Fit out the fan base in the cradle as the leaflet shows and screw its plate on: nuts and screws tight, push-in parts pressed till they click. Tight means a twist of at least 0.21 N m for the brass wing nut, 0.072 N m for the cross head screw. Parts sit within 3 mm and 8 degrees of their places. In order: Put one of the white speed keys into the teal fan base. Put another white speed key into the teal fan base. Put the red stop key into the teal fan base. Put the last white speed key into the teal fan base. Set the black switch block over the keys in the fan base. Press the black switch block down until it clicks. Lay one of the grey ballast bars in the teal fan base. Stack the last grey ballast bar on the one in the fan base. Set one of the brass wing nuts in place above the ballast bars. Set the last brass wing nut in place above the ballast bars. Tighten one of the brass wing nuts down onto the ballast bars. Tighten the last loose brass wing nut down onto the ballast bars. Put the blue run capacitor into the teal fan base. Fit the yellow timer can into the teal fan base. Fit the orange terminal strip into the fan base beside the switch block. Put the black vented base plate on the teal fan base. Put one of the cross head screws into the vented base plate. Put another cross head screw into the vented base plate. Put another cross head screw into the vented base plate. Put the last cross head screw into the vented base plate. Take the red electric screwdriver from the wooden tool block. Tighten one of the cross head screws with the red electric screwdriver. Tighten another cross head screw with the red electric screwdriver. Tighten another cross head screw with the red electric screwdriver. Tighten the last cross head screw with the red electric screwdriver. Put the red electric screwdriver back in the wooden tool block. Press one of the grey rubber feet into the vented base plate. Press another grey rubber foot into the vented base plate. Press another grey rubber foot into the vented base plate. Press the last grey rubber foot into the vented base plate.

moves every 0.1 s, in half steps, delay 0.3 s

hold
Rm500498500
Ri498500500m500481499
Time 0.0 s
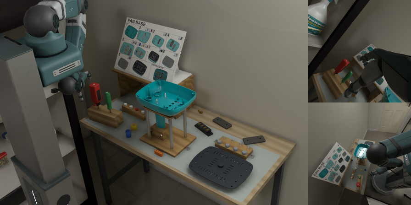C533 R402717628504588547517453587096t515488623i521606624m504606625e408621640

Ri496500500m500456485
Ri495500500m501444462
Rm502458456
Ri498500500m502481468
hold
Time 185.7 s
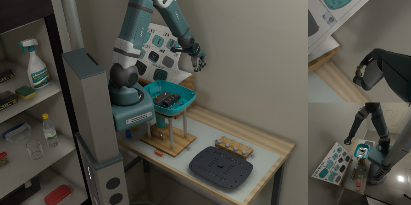C533 R540721662505600494561502579002t518534607i518557608m507545563e485598601

R497498503i501495497
Rt501503499i501496498
R498500501t500503499i500497498m500500502 B499500499
B493500493
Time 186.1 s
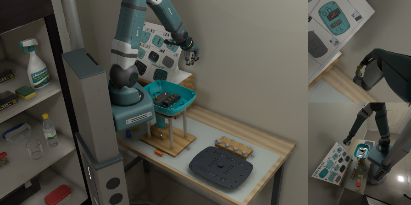C533 R533715665500600499565500576002t518534607i518557608m507545563e479595598

Ri501497498m500500503 B481500480
B466501465
R496496495 B454502453
B445503444
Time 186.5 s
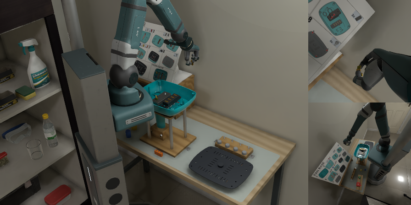C533 R532715664500600499566501575002t518534607i518557608m507545564e478595597

B440503438
R500500500 B437504436
B439503438
B444503443
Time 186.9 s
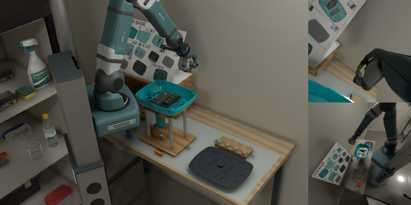C533 R528715644500600499575501566002t517534607i519557608m507545566e466595585

B452502451
B464502463
B477501477
B491500490
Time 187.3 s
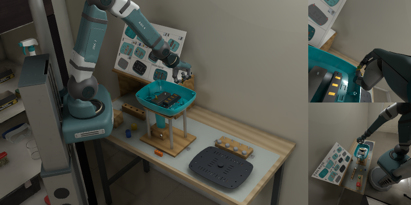C533 R516715618500600500586500551002t517534607i519557608m507545566e445595571

R503502503 B499500488
B501500472
R502500499 B500500453
R499498496 B500500441
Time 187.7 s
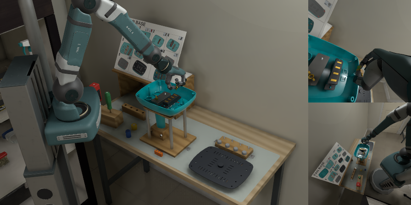C533 R510715607500600500590500544002t517534607i519557608m507545566e435595567

R499500498 B500500436
B500500439
B500500450
B501500465
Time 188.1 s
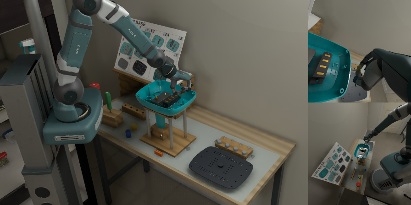C533 R516715593500600500594501533002t517534607i519557608m507545566e437595561

B500500483
hold
R499500503
hold
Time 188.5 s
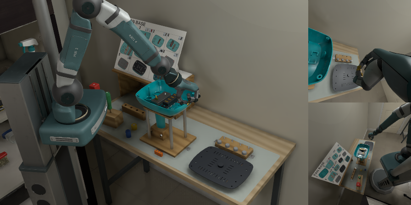C533 R521715574499600500598501519002t517534607i519557608m507545566e438595555

R502500499
hold
hold
R492480518497492499500
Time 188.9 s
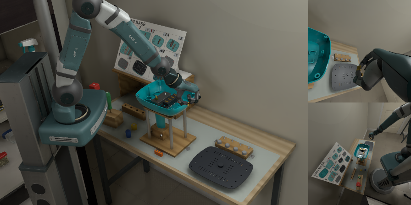C533 R521715573499600500598501518002t517534607i519557608m507545566e438595554

R485464538495482498500
R477472556490472497500
R472490567490466495500
R473502573490464495500t501503499
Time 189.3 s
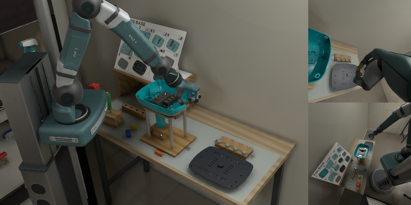C533 R521713575500600499598500520002t517534607i519557608m507545566e437594554

R472506576490464495500t501504498i500496498
R470506576490464495500m500500499
R470506576490464495500t501505498i500495497m500500498
R470508576491464493500t501506498i501494497
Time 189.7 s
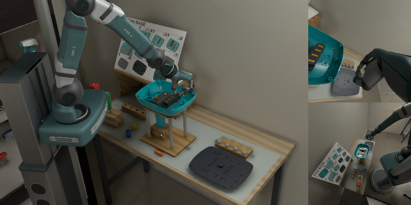C533 R516710587504600492591500542002t517534607i519557608m507545566e432593557

R470508576491464493500m500500498
R467508575491464493500
R467508575491466493500t501506497
R467508575493466492500
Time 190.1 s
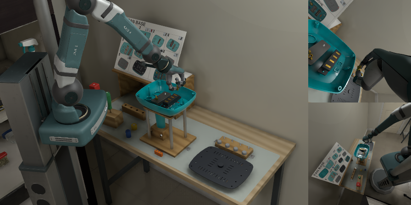C533 R510711602511598486576501565002t518534607i518557608m507545565e432594561

R468508577493464492500
R466514578492464490500
R466524573493466492500
R472554556493474494500
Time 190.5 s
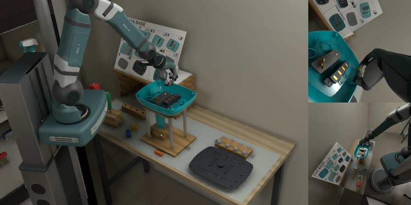C533 R505713617521596483557502582002t518534607i518557608m507545563e432595567

R483580539496484495500
R490584519
R494570507502498499500
R496540501
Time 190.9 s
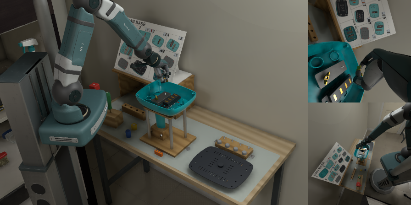C533 R499719631531594483536505593002t518534607i518557608m507545563e435598575

Rt501504498i501495497
Rt501503499i501497498
Rm500500502
hold
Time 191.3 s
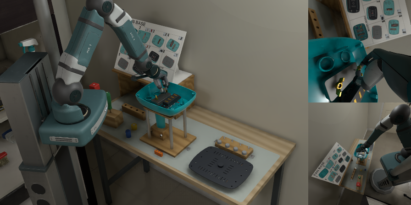C533 R498734633532593484533505594002t518534607i518557608m507545563e443605583

Rm500500503
hold
hold
R499500498502500499500
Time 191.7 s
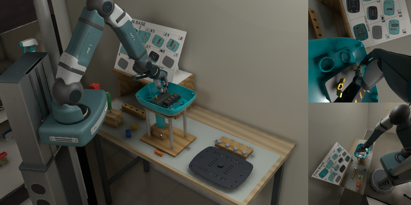C533 R498734633532593484533505594002t518534607i519557608m507545565e443605583

R499502498503500497500
R500504500
R500506500
R500506500
R500506500
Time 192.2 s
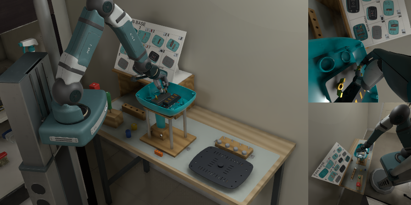C533 R498734633533593485533503594002t518534607i519557608m507545567e443605584

R500506500
R500506500
hold
Rt500504498i500496498
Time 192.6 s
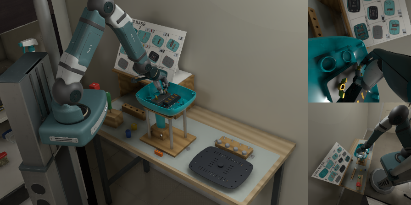C533 R498735633534593485533503594002t518534607i519557608m507545567e444606584

Rt500505498m500500499
Rm500500498
Rt501506498i501495498m500500497
Rt501507497i501494497
Rt501505498i501496498
Rt500502499i500499499m500500501
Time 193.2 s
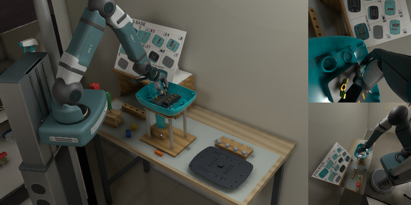C533 R498736633534593485533503594002t518534607i519557607m507545566e444606585

R499500498t500499500i500501500
Rt500496501i500503500
R500498500t500494502i499505500
R500494500t500493500i499510500m500499504
R500486500t500496500i499508500m500499507
R500466500t499499498i499504500m500499507
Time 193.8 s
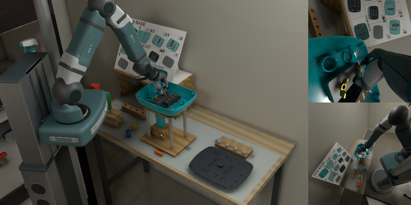C533 R498736633534593485533503594004t518533607i519558607m507545565e444606584

R500450500m500500505
R499462498
Rm499500502
hold
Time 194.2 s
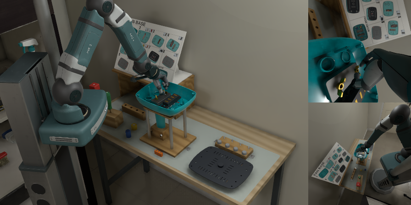C533 R498732633534593485533503594014t518527607i517567607m507543571e442604583

hold
R500476500
R500456500
R500466500
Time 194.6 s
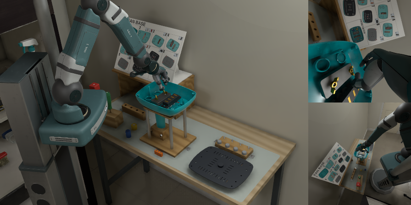C533 R498727633534593485533503594013t517527606i517567607m506543574e440602580

R500488500
hold
hold
Ri500500501
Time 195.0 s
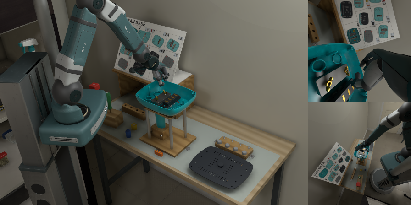C533 R498721633534593485533503594013t517527606i517567607m506543574e436599577

R499500498t513506503i499507504m500500505
Rt535523500i498529510m499511532
Rt546542489i505561500m498554551
Rt537555475i506565486m498598530
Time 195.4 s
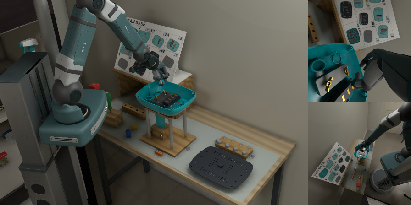C533 R498721633534593485533503594013t517527606i517567608m506543574e436599577

Rt509556467i509542484m500599496
Rt490541473i507516489
Rt487522484i505506495m501513491
Rt494504498i499494506m500492505
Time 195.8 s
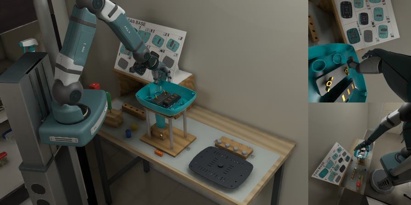C533 R498721633534593485533503594029t565564600i519623612m504591627e436599577

Rt498486509i491464524m499457519
Rt491470514i490430528m500414500
Rt478458510i495420516m502409465
Rt469456498i499445503m502440452
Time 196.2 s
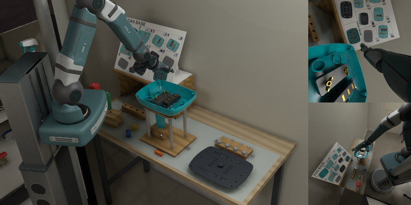C533 R498721633534593485533503594025t558603573i526640601m505645610e436599577

Rt476469494i501475497m502480465
Rt485482496i500492498
Rt494495497m500499495
R500500500501502502500t498498499i500496499
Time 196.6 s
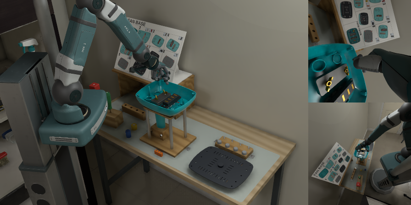C533 R498721633534593485533503594000t532557585i517556627m506545583e436599577

R503498501504508505500t498498499i500497499
R505498502508516510500t498498499m500500499
R507498502510522513500
R506500500510524515500
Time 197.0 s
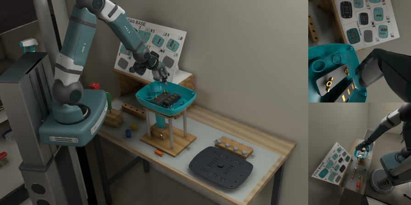C533 R498721633533593485535503594000t523545581i517550625m506544575e436599577

R506502500512526515500
R506502500512526515500
R506502500512526515500
R506502500512528515500
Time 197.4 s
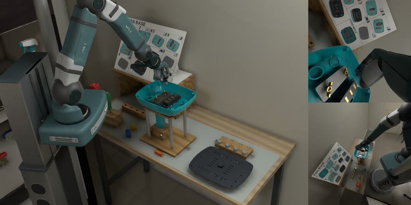C533 R499721634523597487547501588000t521544581i517548625m506544575e437599577

R507504502512528515500
R507506502512526515500
R505516502509520512500
R506524504507514508500
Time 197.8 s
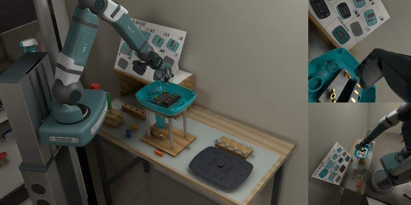C533 R499722634510599493563499577000t521544581i517548625m506544575e438600577

R503518503
hold
R499498498500500500500
R500498500
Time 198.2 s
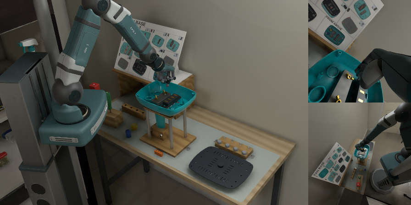C533 R500725635500600499575500566000t521544581i517548625m506544575e441602579

hold
hold
hold
R497512497
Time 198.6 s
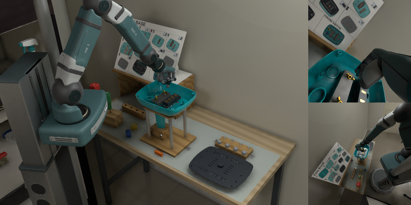C533 R500726635500600500575500566000t521544581i517548625m506544575e442602579

R495524498502500499500
R496526500
R499518498
R502510489500502500500
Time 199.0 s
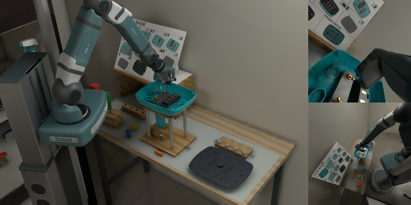C533 R500727635500600500575500566000t521544581i517548625m506544575e442603579

R503504481500504500500
R500500478500504500500
R496500478
R490500480i500498500
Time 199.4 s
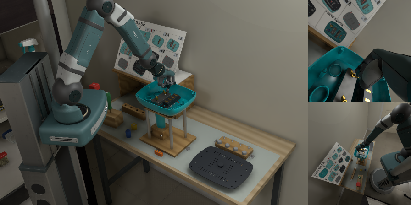C533 R500731634500600500576500565000t521544581i517548625m506544575e444604581

R485500482i500498499
R480500486
R478500494500498500500i501496499
R477500502500496500500i500499500
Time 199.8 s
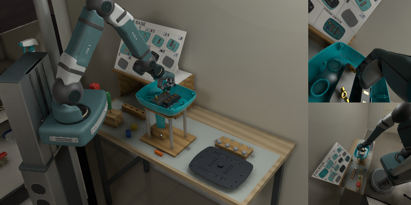C533 R499731630501600500577499564000t521544581i517551626m506544575e443603579

R478500511500494500500i500499500
R483500517
R489500521500496500500
R496502523500496500500
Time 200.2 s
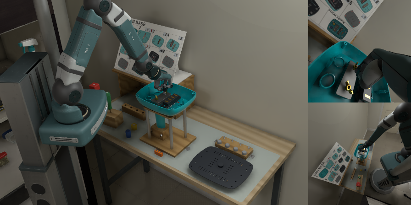C533 R495731629501600501576499565000t521544581i517548625m506544575e442602579

R502502523500496500500
R510500520
R515500516
R520500512500502500500
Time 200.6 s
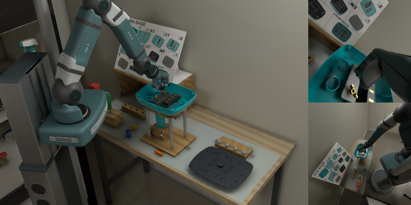C533 R493731633501600501574499567000t521544581i518545624m506544575e441603580

R521500505i499504502
R523500498500504500500i499506502
R522500489500506500500i499507502
R517500483
